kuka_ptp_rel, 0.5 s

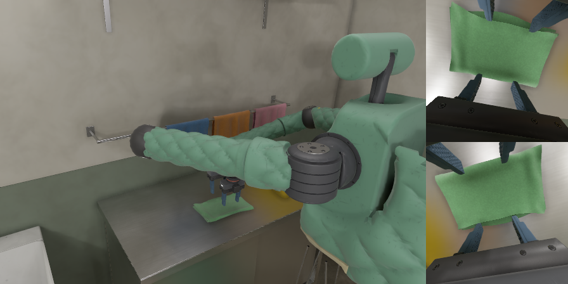R joints 76 30 -100 95 79 -74 -102, 771 -55 78, -6 1 -100, 20 98 0, 64. L joints 87 22 -118 109 71 -63 81, 657 -31 77, 7 -1 -100, -21 -98 0, 64. Torso joints 920. Base. Camera -269 882 948, 70 -60 -40, -64 -77 3

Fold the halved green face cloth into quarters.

R: PTP_REL {A1 -0.03, A2 0.33, A3 0.02, A4 0.21, A5 -0.05, A6 0.01, A7 -0.11}
L: PTP_REL {A1 -0.09, A2 -0.30, A3 0.14, A4 -0.16, A5 0.04, A6 -0.13, A7 0.13}
SET_base({forward 0.0, left -0.1, turn_left -0.05})
